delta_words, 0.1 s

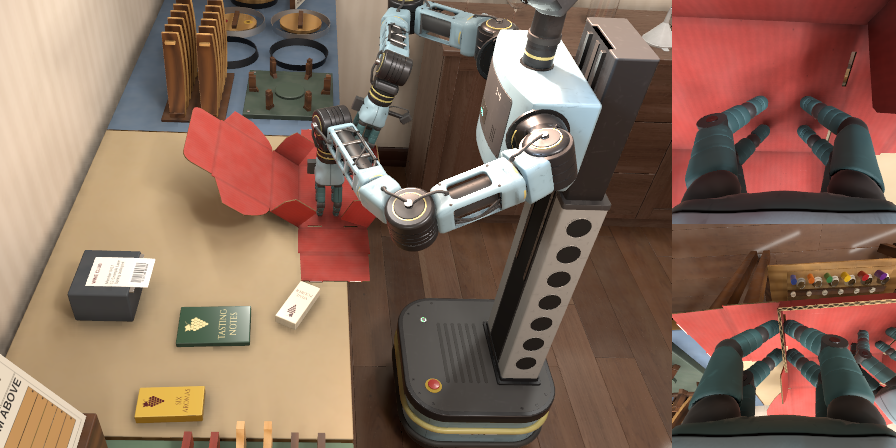R 101 914 1341, -31 95 -3, -2 -3 -100, 1, tips 18 -11 131, 19 6 131, -19 10 131, -19 -7 132. L 31 966 1174, 0 100 0, 7 0 -100, 32, tips 18 24 131, 19 -24 131, -19 -24 131, -19 24 131. Base. Camera 1803, 3 66 75, 100 -5 0

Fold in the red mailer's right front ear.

R left 1 tipaway 0 close 1t500516492i500476486m500479488r500522486 L down 6 tipaway 0 close 3t500498500i500500501m500502500r500500500 B500500500
